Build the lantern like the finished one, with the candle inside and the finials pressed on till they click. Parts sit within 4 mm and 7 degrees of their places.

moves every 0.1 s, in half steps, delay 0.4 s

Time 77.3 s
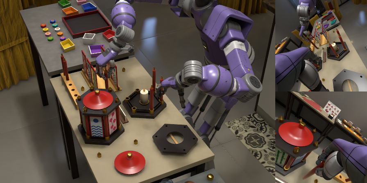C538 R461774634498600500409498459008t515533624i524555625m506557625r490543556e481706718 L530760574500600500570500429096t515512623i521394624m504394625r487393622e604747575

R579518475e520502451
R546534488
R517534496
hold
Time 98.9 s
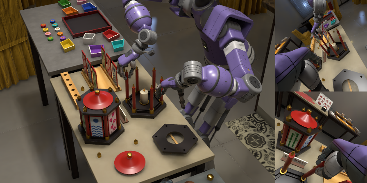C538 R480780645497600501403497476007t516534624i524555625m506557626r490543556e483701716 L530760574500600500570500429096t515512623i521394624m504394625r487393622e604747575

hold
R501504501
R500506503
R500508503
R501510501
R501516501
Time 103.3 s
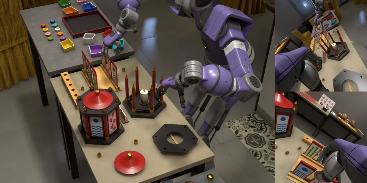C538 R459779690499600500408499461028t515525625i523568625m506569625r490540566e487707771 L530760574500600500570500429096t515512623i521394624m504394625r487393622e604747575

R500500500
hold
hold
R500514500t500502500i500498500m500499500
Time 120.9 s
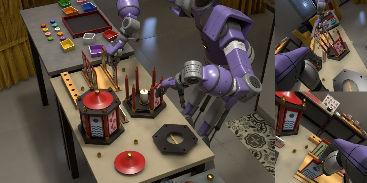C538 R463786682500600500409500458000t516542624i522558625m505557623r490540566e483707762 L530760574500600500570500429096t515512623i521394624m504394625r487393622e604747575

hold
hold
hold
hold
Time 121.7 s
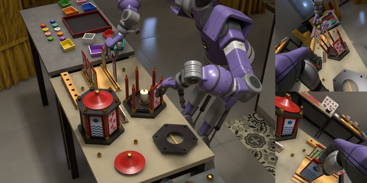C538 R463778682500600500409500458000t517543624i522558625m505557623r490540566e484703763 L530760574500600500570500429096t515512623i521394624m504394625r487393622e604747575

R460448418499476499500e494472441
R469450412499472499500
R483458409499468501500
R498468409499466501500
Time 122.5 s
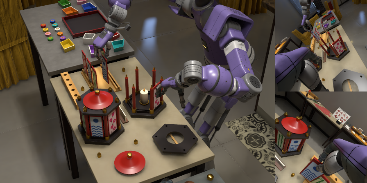C538 R453763657501600500423501437000t517543624i522558625m505557623r490540566e482696746 L530760574500600500570500429096t515512623i521394624m504394625r487393622e604747575

R540502431497464500500
R543506434499464499500
R552512439499464499500
R562524446499464499500
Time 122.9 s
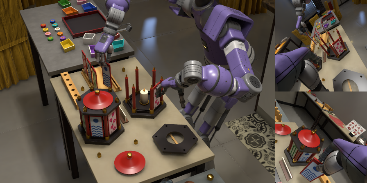C538 R459760639501600500445501417000t517543624i522558625m505557623r490540566e481698731 L530760574500600500570500429096t515512623i521394624m504394625r487393622e604747575

R573536458497466500500e501524463
R582548469497470500500e503518470
R587558484500474500500
R585560493500478500500
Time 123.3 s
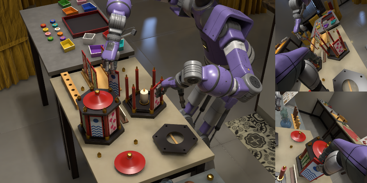C538 R467762626502600500466501406000t517543624i522558625m505557623r490540566e481703723 L530760574500600500570500429096t515512623i521394624m504394625r487393622e604747575

R581560497499482499500
R569548501499484499500
R543530515e499504501
R520514526500496500500
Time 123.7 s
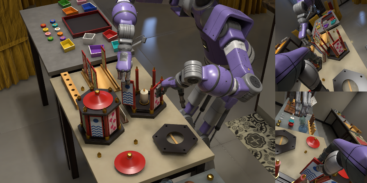C538 R486773619502600500490500401000t517543624i522558625m505557623r490540566e481709716 L530760574500600500570500429096t515512623i521394624m504394625r487393622e604747575

R504500528
R501498525
R501500514
hold
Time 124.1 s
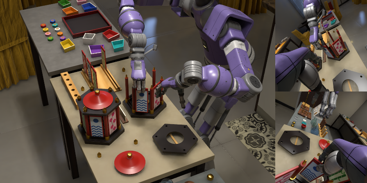C538 R499782621502600499499499400000t517543624i522558625m505557623r490540566e481710716 L530760574500600500570500429096t515512623i521394624m504394625r487393622e604747575

R500500500
hold
hold
R499498501
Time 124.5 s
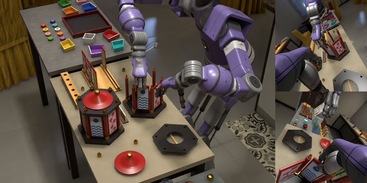C538 R499782625502600499500499400000t517543624i522558625m505557623r490540566e480710719 L530760574500600500570500429096t515512623i521394624m504394625r487393622e604747575

R499500501
R499508501
R499518501
R500522500
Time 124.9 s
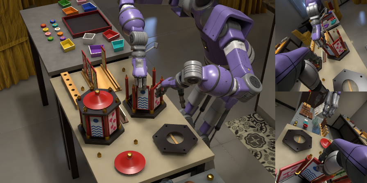C538 R499782625502600499499499400000t517543624i522558625m505557623r490540566e480710719 L530760574500600500570500429096t515512623i521394624m504394625r487393622e604747575

R500524500
hold
R499512501
hold
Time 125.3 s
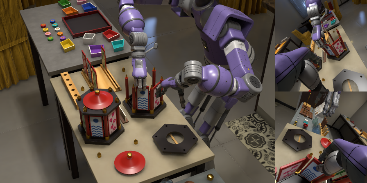C538 R499783625502600499500499400000t517543624i522558625m505556623r490540566e480711719 L530760574500600500570500429096t515512623i521394624m504394625r487393622e604747575

hold
R499498501
R499492501
hold
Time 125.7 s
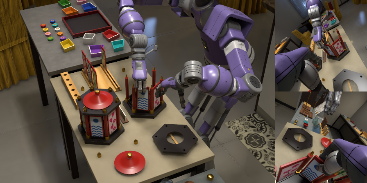C538 R499785625502600499500499400000t517543624i522559625m505556622r490540566e480713719 L530760574500600500570500429096t515512623i521394624m504394625r487393622e604747575

hold
R500498500
hold
hold
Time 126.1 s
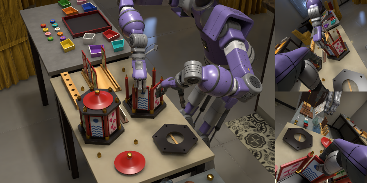C538 R499784625502600499499499400000t517543624i522559625m505556623r490540566e480712719 L530760574500600500570500429096t515512623i521394624m504394625r487393622e604747575

hold
R499500499499498499500
R499498499497494497500
R497498500497492497500
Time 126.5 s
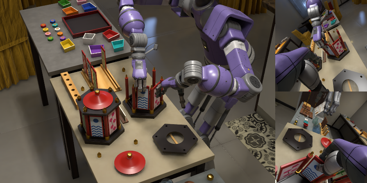C538 R499784625502600499500499400000t517543624i522559625m505556623r490540566e480712719 L530760574500600500570500429096t515512623i521394624m504394625r487393622e604747575

R497498500497494497500e499500504
Re500498500
R500500500500498500500
hold
hold
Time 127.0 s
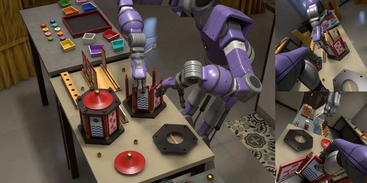C538 R498784625504600498503497400000t517543624i522559625m505556623r490540566e480713720 L530760574500600500570500429096t515512623i521394624m504394625r487393622e604747575

hold
hold
R501502501500498500500
R501510501
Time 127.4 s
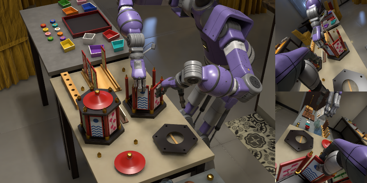C538 R498784625504600497505497400000t517543624i522559625m505556623r490540566e480713720 L530760574500600500570500429096t515512623i521394624m504394625r487393622e604747575

R501518501
R500522500
R500520500
R500512500
hold
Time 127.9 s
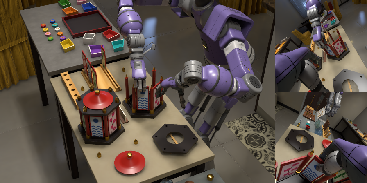C538 R499786625504600497506497400000t517543624i522559625m505556623r490540566e480714720 L530760574500600500570500429096t515512623i521394624m504394625r487393622e604747575

hold
Rt497497501i500503500m500504500
Rt497496501
Rt497495502i499503500m501504500
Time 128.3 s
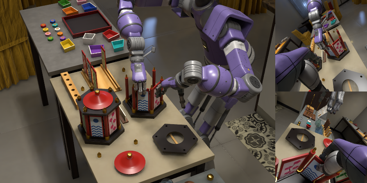C538 R499788625504600497506497400000t517543624i522559625m505556623r490540566e479716719 L530760574500600500570500429096t515512623i521394624m504394625r487393622e604747575

Rt499497501i500503500m501504500
Rt499500500i500503500m500503501
Rt500502499i500502500m499500501
Rm499498501
R500502500t500501499m499498501
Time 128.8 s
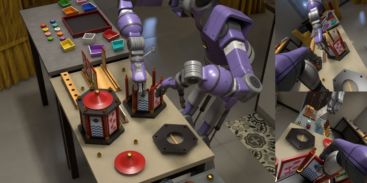C538 R499788625504600497506497400007t514539625i522562625m505560623r490540566e479716719 L530760574500600500570500429096t515512623i521394624m504394625r487393622e604747575

hold
Rm500500501
hold
hold
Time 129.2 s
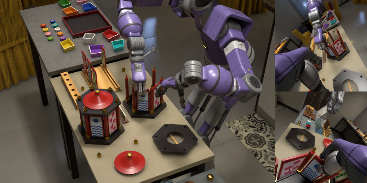C538 R499788625504600497506497400008t514540624i521565625m504561624r490540566e479716719 L530760574500600500570500429096t515512623i521394624m504394625r487393622e604747575

R500484500t501491500i502498500m502502500
R500466500t501488500i502501500m502505500
R500456500e503468506
R497452503501502499500
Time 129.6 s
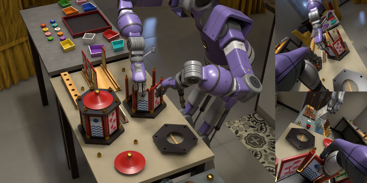C538 R499789625504600497506497400008t514540624i521565625m504561625r490540566e479716719 L530760574500600500570500429096t515512623i521394624m504394625r487393622e604747575

R482442514501510499500
R465436527503520500500
R448446539501530501500
R439466547501536501500
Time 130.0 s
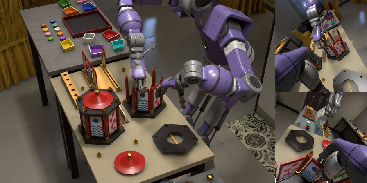C538 R498783625504600497505497400020t515530624i523565625m506565625r490540566e480712720 L530760574500600500570500429096t515512623i521394624m504394625r487393622e604747575

R433482550503538500500e502476548
R430488550503538500500e504478549
R430498550501538501500e502490542
R433508550501538501500e502496537
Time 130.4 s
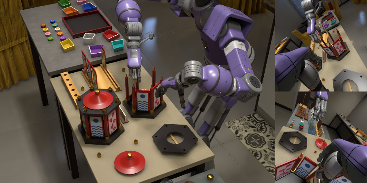C538 R490770632503600498489498401022t515528624i523566625m506566625r490540566e480703730 L530760574500600500570500429096t515512623i521394624m504394625r487393622e604747575

R433510550501538501500
R433520550503538500500
R433522550503538500500
R433522550503540503500
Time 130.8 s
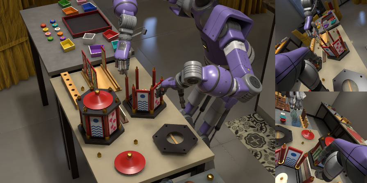C538 R476768642503600498461499408022t515528624i523566625m506566625r490540566e480700740 L530760574500600500570500429096t515512623i521394624m504394625r487393622e604747575

R433522550503538503500e500510521
R432520552501538501500e500510518
R430520550501538501500e499508516
R435524549501538501500e501510511
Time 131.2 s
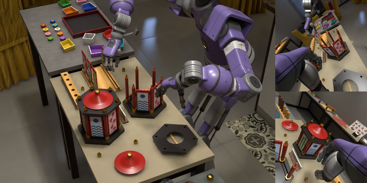C538 R461772653502600499437501422022t515528624i523566625m506566625r490540566e480703746 L530760574500600500570500429096t515512623i521394624m504394625r487393622e604747575

R437534546500536503500
R447548541501530501500
R469552523501518501500
R489550509
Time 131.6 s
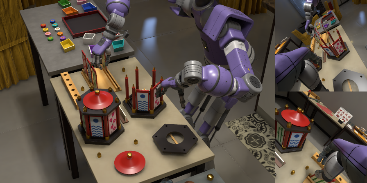C538 R447777664501600500418501443022t515528624i523566625m506566625r490540566e480705749 L530760574500600500570500429096t515512623i521394624m504394625r487393622e604747575

R500530500
hold
hold
hold
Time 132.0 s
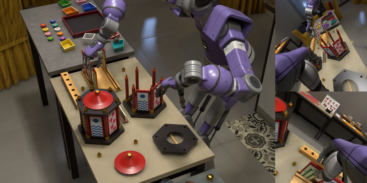C538 R438786671501600500409500459023t515528624i523566625m506566625r490540566e479711749 L530760574500600500570500429096t515512623i521394624m504394625r487393622e604747575

R500480500t500496500i500504500m500503500
R503458497t500493500i500506500m500506500e506472505
R518438486500492500500e507462501
R537432471500482500500e507460498
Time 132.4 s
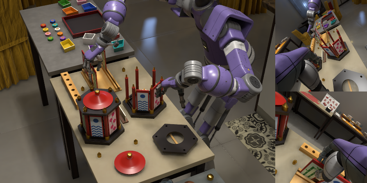C538 R438789671500600500409500458023t515528624i523566625m506566625r490540566e479712749 L530760574500600500570500429096t515512623i521394624m504394625r487393622e604747575

R556446456500472500500e507470495
R568458446500466500500e505474488
R572470444501464499500e502482477
R574470442500464500500e503478476
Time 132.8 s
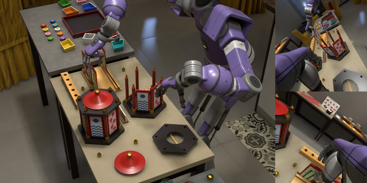C538 R440779669500600500411500455034t515522624i523571625m506571625r490540566e480707750 L530760574500600500570500429096t515512623i521394624m504394625r487393622e604747575

R572474444500464500500
R572482444500464500500
R572490444499464499500
R572496444499464499500
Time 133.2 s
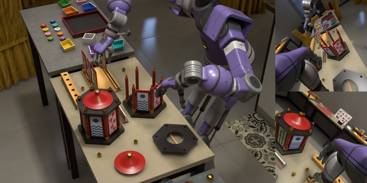C538 R456770656500600500427500432035t515521624i523571625m506572625r490540566e481700745 L530760574500600500570500429096t515512623i521394624m504394625r487393622e604747575

R574504445500464500500e501498455
R574510442500464500500e502500448
R572516444501466499500e500510446
R574520442499464499500e503510443
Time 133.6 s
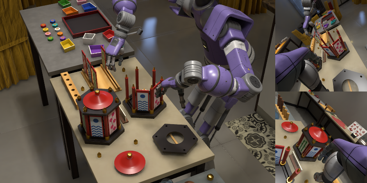C538 R470767646500600500444500417035t515521624i523571625m506572625r490540566e481699740 L530760574500600500570500429096t515512623i521394624m504394625r487393622e604747575

R574524442499464499500e503516440
R570528447500466500500e504524442
R550544462500476500500e502532453
R527562479499486499500e498538469
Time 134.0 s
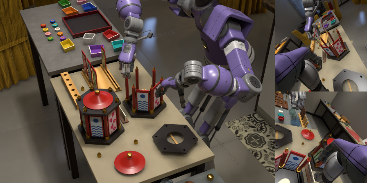C538 R487770632500600500471500404035t515521624i523571625m506572625r490540566e481700727 L530760574500600500570500429096t515512623i521394624m504394625r487393622e604747575

R511562491
R501546499
R501526501500500500500
R500508500
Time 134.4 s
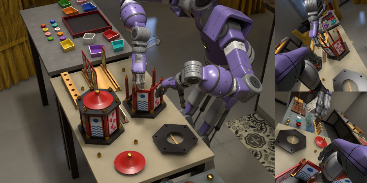C538 R498778624500600501489501401035t515521624i523571625m506572625r490540566e482704718 L530760574500600500570500429096t515512623i521394624m504394625r487393622e604747575

hold
hold
Rt501506501i498497501m498496501
Rt501507501i499497501
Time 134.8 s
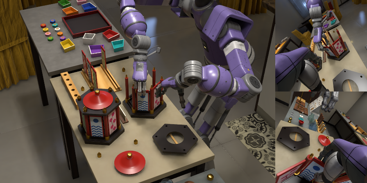C538 R499786623500600500490500401035t515521624i523571625m506572625r490540566e481710715 L530760574500600500570500429096t515512623i521394624m504394625r487393622e604747575

Rt501508501i499497501
Rt501506500i500497501m499496501
Ri500497501m499496501
Ri500497500
Ri500496500m500496500
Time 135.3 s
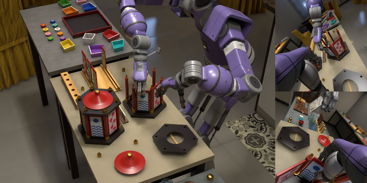C538 R499786623500600500490500401026t516528625i522569626m504568626r490540566e481710715 L530760574500600500570500429096t515512623i521394624m504394625r487393622e604747575

Ri499496500m500495500
Ri499496500m500495499
Ri499494499m500494499
Ri500493499m501495499
